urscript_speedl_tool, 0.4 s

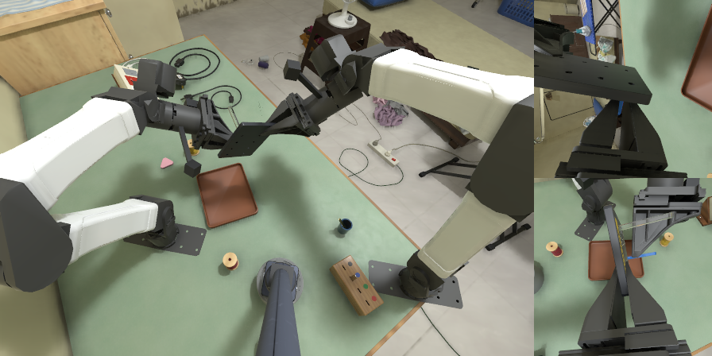R -5 375 348, -81 57 -17, -36 -24 90, 8. L -71 436 359, 82 51 24, -53 85 -1, 7. Camera 595, 0 85 52, 100 0 0

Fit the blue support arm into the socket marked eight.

speedl(in_tool([0.002, 0.003, 0.000, -0.01, 0.01, -0.03]), a=5) # right
rq_move(255) # right
speedl(in_tool([0.005, -0.001, -0.001, 0.01, 0.02, -0.02]), a=5) # left
rq_move(255) # left
